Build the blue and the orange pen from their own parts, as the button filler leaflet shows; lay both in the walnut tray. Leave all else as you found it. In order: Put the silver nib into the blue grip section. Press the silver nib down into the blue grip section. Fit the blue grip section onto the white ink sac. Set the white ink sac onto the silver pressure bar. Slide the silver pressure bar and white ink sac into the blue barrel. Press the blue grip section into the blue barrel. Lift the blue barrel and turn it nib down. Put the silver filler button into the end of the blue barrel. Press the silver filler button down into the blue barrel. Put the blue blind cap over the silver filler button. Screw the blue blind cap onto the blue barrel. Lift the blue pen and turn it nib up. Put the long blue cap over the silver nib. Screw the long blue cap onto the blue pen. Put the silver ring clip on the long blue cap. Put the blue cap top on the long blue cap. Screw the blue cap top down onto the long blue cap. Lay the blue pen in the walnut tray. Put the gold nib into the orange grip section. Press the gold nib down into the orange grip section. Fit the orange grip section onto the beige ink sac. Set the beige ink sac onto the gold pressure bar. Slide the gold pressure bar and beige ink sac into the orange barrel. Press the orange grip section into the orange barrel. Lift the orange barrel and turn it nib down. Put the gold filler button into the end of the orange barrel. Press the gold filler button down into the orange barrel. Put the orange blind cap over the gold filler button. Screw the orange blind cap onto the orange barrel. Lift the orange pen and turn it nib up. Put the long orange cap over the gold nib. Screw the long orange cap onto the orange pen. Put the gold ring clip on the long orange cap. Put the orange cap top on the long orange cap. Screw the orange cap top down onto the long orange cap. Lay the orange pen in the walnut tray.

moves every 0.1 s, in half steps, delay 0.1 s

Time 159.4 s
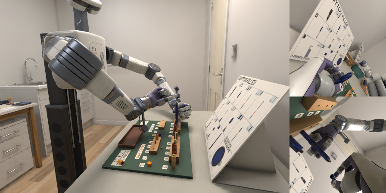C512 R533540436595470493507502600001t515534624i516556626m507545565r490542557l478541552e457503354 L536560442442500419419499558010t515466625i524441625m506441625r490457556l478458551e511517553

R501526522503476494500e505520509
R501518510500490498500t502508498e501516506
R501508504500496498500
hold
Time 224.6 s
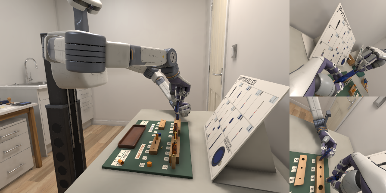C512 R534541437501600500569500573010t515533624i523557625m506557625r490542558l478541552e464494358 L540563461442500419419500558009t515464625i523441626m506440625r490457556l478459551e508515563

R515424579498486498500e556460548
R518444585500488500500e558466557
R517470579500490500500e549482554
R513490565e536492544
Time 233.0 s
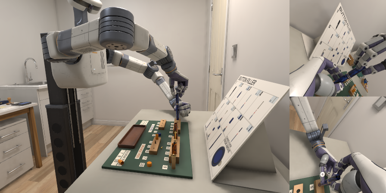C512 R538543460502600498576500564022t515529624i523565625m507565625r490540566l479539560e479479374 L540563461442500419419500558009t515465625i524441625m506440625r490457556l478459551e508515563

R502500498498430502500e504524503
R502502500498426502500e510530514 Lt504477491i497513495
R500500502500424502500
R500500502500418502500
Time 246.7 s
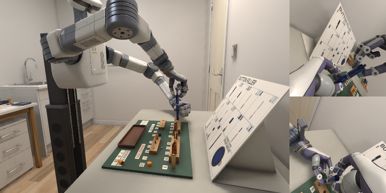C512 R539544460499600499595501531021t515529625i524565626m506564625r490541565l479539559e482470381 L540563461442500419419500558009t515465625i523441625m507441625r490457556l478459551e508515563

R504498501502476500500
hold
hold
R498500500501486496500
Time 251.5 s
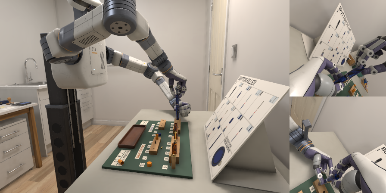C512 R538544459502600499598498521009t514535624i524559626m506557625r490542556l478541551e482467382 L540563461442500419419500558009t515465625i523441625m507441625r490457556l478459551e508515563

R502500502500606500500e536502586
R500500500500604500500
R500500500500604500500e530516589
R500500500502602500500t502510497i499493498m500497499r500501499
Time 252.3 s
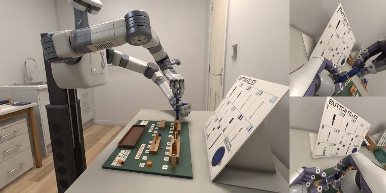C512 R539544460502600499550498414011t514533624i524560626m506559625r490542556l478541551e493472410 L540563461442500419419500558009t516465625i523441626m507441625r490457556l478459551e508515563

Rt501495500i499505500m500506500r500499502l500500502
R500500500t501497500r500499506l500499503
Rr500499505l501497504
R500502500500498500500l501498505
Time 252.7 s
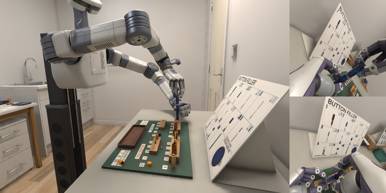C512 R539543460502600499551498414021t514529624i523565626m506565625r490540560l478541554e493472410 L540563461442500419419500558009t515465625i523441626m507441625r490457556l478459551e508515563

R500502500500464502500m501500500r500500502l500500503
R500500500500422502500r500500502l500501503e484476443
R500498498498396502500i500499500r500500502l500500502
R498498498498390500500r500500502e468478411
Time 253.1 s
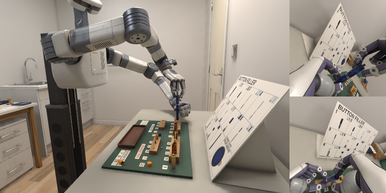C512 R539544460501600499572498430022t514529624i523565626m506565625r490540563l478540557e491470404 L540563461442500419419500558009t515465625i523441626m507441625r490457556l478459551e508515563

R498500500500388502500r500500502
R500500500500388502500r500500502l501500501e460494411
R500500500500398500500
R500500500500406500500e469492447
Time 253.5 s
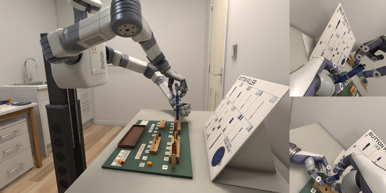C512 R539544460501600498600499503021t514529624i523564626m507565625r490540565l478539559e484467386 L540563461442500419419500558009t515465625i523441626m507441625r490457556l478459551e508515563

R500500500500424500500e480482473
R504498501500456500500
R502498500502486500500
hold
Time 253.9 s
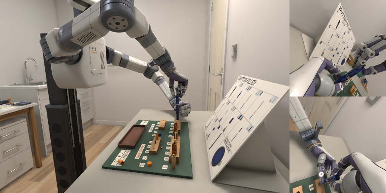C512 R539544460502600498585499553021t514529624i523564626m507565625r490540566l479539560e480464380 L540563461442500419419500558009t515465625i523441626m507441625r490457556l478459551e508515563

Li499512495m498510495
hold
hold
R502500500500486502500 Lm500509496
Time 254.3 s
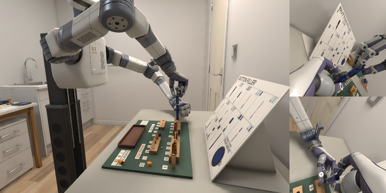C512 R539543460502600499584499554021t514529624i523564626m507565625r490540566l479539560e480465379 L540563461442500419419500558009t515465625i524441625m506441625r490457556l478459551e508515563

R502500500499468504500
R502500498500454502500
R502500498500444500500
R502500498500438500500e501580476
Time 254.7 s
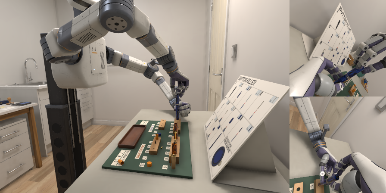C512 R539544460500600499569500573021t514529624i523564626m507565625r490540566l479539560e479468377 L540563461442500419419500558009t515465625i524441625m506441625r490457556l478459551e508515563

R502502500500434500500
R500502498500426502500
R500500500500420500500
R500500502500410500500
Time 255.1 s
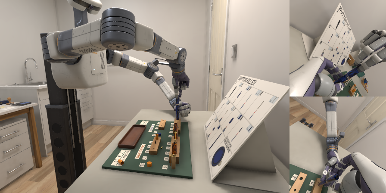C512 R539544459500600499533501594021t514529624i523564626m507565625r490540566l479539560e481482376 L540563461442500419419500558009t515465625i524441625m506441625r490457556l478459551e508515563

R500500502500398500500
R500500500500390500500e545524593
R500502500500386500500
R500500502498386500500
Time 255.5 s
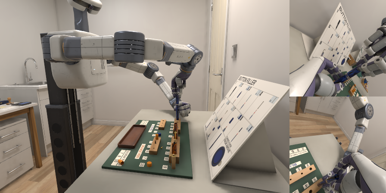C512 R539544459500600500463500593021t514529624i523564626m507565625r490540566l479539560e488491389 L540563461442500419419500558009t515465625i524441625m506441625r490457556l478459551e508515563

R500500502498386500500e531490632
R500498500498414500500
R500498500496460499500
hold
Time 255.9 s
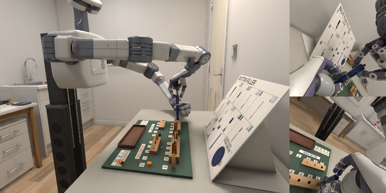C512 R539543460500600501410499543021t514529624i523564626m507565625r490540566l479539560e494491412 L540563461442500419419500558009t515465625i524441625m506441625r490457556l478459551e508515563

Rt501501500i500498500m500499500
Rt501505500i500494500m500495500
Ri500494500
Rt500505500i500493499m500495500
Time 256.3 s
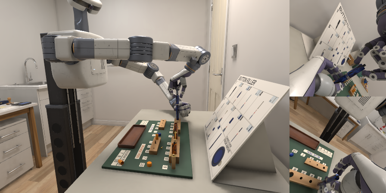C512 R539543460500600500408500539016t515531624i523561626m507562625r490540566l479539560e494490414 L540563461442500419419500558009t515465625i524441625m506441625r490457556l478459551e508515563

Rt500502500m500495500
Rt500499500i500499500m500495500
Rt500504499i500498499m500499499
Rt501510497i499496498m499499498r500500499l500500498
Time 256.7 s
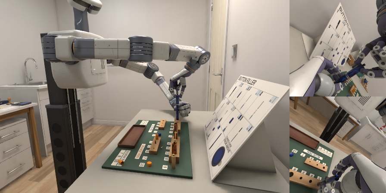C512 R539543460500600500408501539012t515531625i524558626m507558626r490540566l479539560e494490414 L540563461442500419419500558009t515465625i524441625m506441625r490457556l478459551e508515563

Rt501512496i499495498m499498498r500500497
R500500500500528500500t501510497l501500497
R500502498500574500500t500508498m500496499r500500497e486502415
R501500496500604500500t501508498i499494499r500500497l501500497
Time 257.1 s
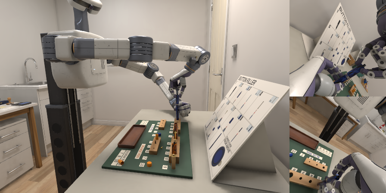C512 R539544460501600499411501545010t515534624i524558625m506559625r490540564l479539558e494490412 L540563461442500419419500558009t515465625i524441625m506441625r490457556l478459551e508515563

R501500496502614498500t502510497i499494498m500495498
R500500500502616498500t503511497i499494498r500500497l500500498e453498378
R500498500502616498500t503512497m500494498r500501497l500500498
R500498502502608498500l500500498e459458417
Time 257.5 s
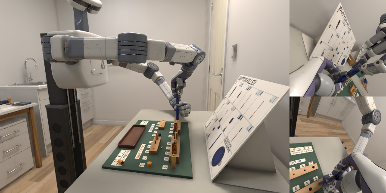C512 R539544459500600498468502595009t514534624i524557625m506559625r490540560l479539555e487491388 L540563460442500419419500558009t515465625i524441625m506441625r490457556l478459551e508515563

R498500500502594498500r500501498l500501498e469436447
R498500500502582498500
R500500500502574498500t502511496r500501498l500501499e485426490
R500500500502568500500
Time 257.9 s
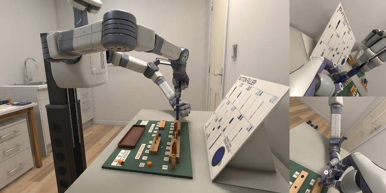C512 R539544460500600499537501593009t514534624i524557625m507559625r490541558l479540552e480479376 L540563461442500419419500558009t516465625i524441625m506441625r490457556l478459551e508515562

R500500500502564500500
R498500502500562500500t502508498i499496499m499496498r499501499l500501499e501474510
R498500502500570500500e506524501
R502500500500580500500t503508498e512556500
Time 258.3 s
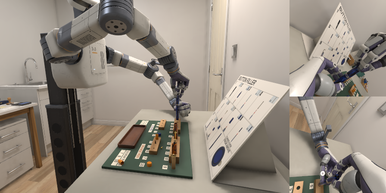C512 R538544460500600499579501561009t514534624i524557625m506559625r490542556l478541551e480470377 L540563461442500419419500558009t516465625i524441625m506441625r490457556l478459551e508515563

R504498499500586498500t503510497i498495498m500496498r500501500
R504500501500598498500t503511497i498494498m500495498
R502498502500596498500t503512497
R500498502500560500500
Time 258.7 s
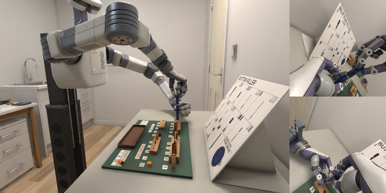C512 R539544459500600500600500510009t514534624i523557625m506558625r490543556l478542551e483475382 L540563460442500419419500558009t516464625i524441625m506441625r490457556l478459551e508515563

hold
Rt505510497i499495498
R500500498t505511496i499494498m500494497
hold
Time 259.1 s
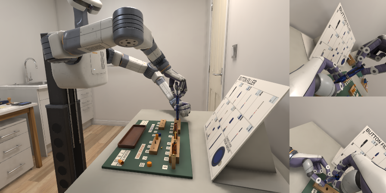C512 R539544460500600500599500484008t513534624i523556625m506559625r490543556l478542551e486476387 L540563461441500419419500559009t516464624i524441625m506440625r490457556l478459551e508515563

Rt506512496
hold
hold
R500500500500536500500
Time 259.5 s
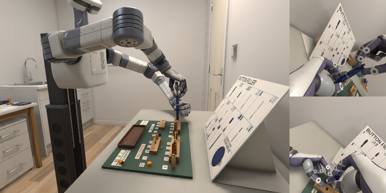C512 R539544460500600500599500484008t513534624i524556625m506559625r490543556l478542551e486476387 L540563461441500419419500559009t516464624i524441625m506440625r490457556l478459551e508515563

R500500500500566500500
R499500504500552500500
R500500502498520500500
hold
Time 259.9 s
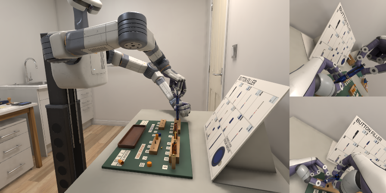C512 R539544460500600500589500454008t513534624i524556625m506559625r490543556l478542551e490478394 L540563461441500419419500559009t516464624i524440625m506440625r490457556l478459551e508515563

Rt507512497
R500498500
hold
Lt503479492i497514495m499511495
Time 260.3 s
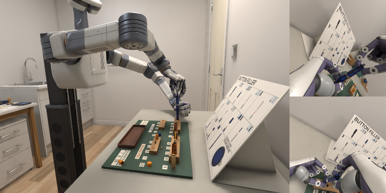C512 R539544459500600499589499454008t513534624i524556625m506559625r490543556l478542551e490478394 L540563461441500419419500559009t516464624i524440625m506440625r490457556l478459551e508515563

R500498502t508512497
hold
hold
hold
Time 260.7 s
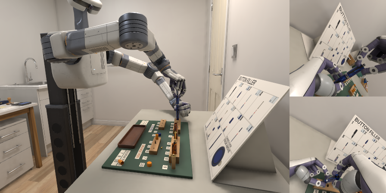C512 R539543460500600499589499454008t513535624i524556625m506559625r490543556l478542551e490478395 L540563461441500419419500559009t516464624i524440626m506440625r490457556l478459551e508515563

R502500500500540500500e510498532
R500500500500572498500
R499498504500556498500
R500498502500522500500t506511496m499492496
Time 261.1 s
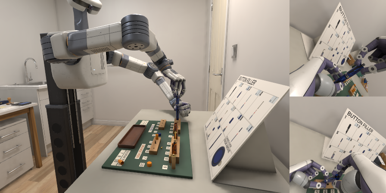C512 R539544460501600499570499429007t517535625i523554625m506560625r490543556l478542551e492479403 L540563461441500419419500559009t516464624i524441626m506440625r490457556l478459551e508515563

Rt503512496i499495499m499489496
Rt499510497
hold
Rt497508497i500498499
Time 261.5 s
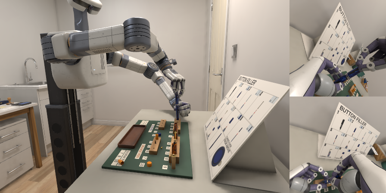C512 R539543460501600500567499426003t521538624i523552625m506559625r490543556l478542551e492479403 L540563460441500419419500559009t516464624i524441626m506440625r490457556l478459551e508515563

hold
Rt496509497i500500499m500490495
Rt496508498m500492496
Rt499503499m500496498
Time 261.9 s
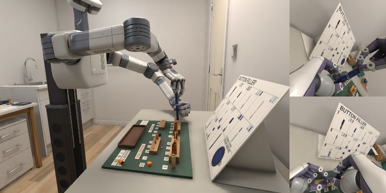C512 R539543460501600499568499426003t520538624i523551624m506559626r490543556l478542551e492479403 L540563461441500419419500559009t516464624i524441626m506440625r490457556l478459551e508515563

Rt501499500i500500501m500501500
Rt501497500i500503501m500503500
R500500500t500495500i500505501m500504500
Rt497489500i501515500m500509499r500498503l500499503
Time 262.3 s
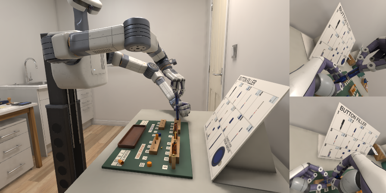C512 R539543460501600499568499426007t521536624i523553625m506562626r490543556l478542551e492479403 L540563461442500419419500558009t516464625i524441626m506440625r490457556l478459551e508515563

Rt496492500i501517500m500507499r500497504
Rt496495500i500514500m500503500r500498506l501498506
Rt497499500i500504500r500500504
Rt498499500i500498500r500500503l500500503
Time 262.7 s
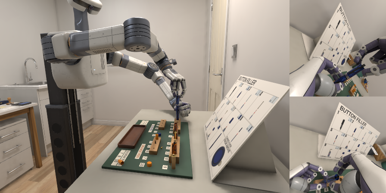C512 R539543460501600499567499426027t517527624i524569625m506569625r490540560l478540555e492479403 L540563461442500419419500558009t516464625i524441626m506440625r490457556l478459551e508515563

Ri500497501r500500502l500500502
R500496500r500500502
R500490500r500500502
R500478500500496500500r500500502l501500501
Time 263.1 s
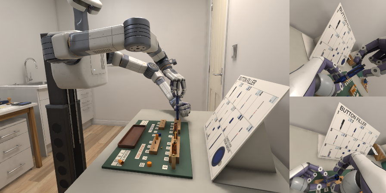C512 R539543460501600499567499426027t516526624i524568626m506568626r490540564l478539558e492479403 L540563461442500419419500558009t516464625i524441626m506440625r490457556l478459551e508515563

R500468500500488500500
R500464500500470500500
R500470500500448500500e483472453
R500476498502444500500
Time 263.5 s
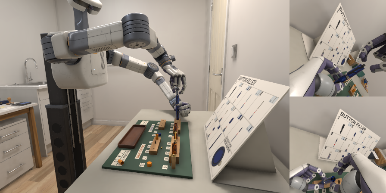C512 R539537460501600499575499434026t516526624i524567626m506568626r490540566l479539559e491475400 L540563461442500419419500558009t516464625i524441626m506440625r490457556l478459551e508515563

R500482498502456502500
R500490500500474500500
R500496502500490500500
R500500502500498500500
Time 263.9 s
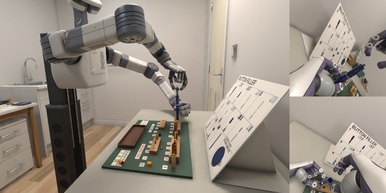C512 R539533460500600500592499461026t516526624i524567626m506568626r490540566l479539559e488472392 L540563461442500419419500558009t516464625i524441626m506440625r490457556l478459551e508515563

hold
hold
hold
hold
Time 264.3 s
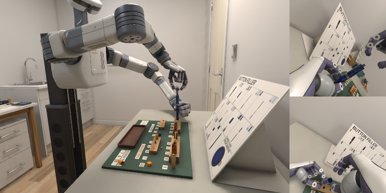C512 R539533460500600500592500461026t516526624i524567626m506568626r490540566l479539559e488472392 L540563461442500419419500558009t516464625i524441626m506440625r490457556l478459551e508515563

R498502498
hold
hold
Lt502479492
hold
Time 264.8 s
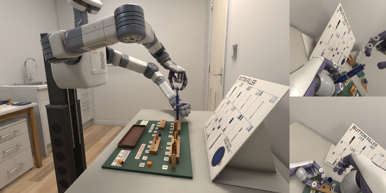C512 R539534460500600500592500461026t516526624i524567626m506568626r490540566l479539559e488472391 L540563461442500419419500558009t516464625i524441626m506440625r490457556l478459551e508515563

Ri500501500
Rt499493502i499509502m500493495
Rt499480502i497522502m499481481
Rt499469500i496532499m500478464
